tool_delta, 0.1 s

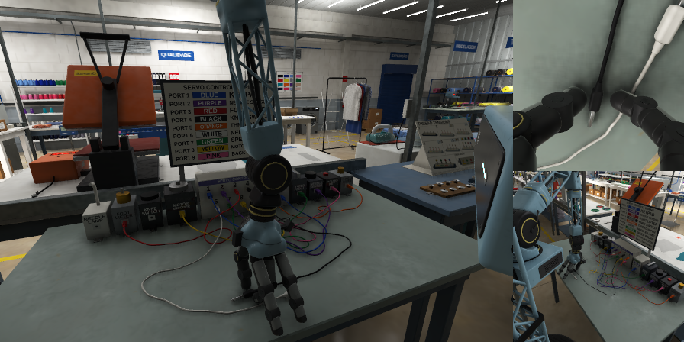R -15 427 466, -13 99 -8, 57 1 -82, 23, tips 0 -24 175, 30 125 156, 0 22 178, -30 125 157. Camera 451, 0 30 95, 100 1 0

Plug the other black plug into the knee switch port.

R500500501500500500495t500504500i500500500m500496500r500500500
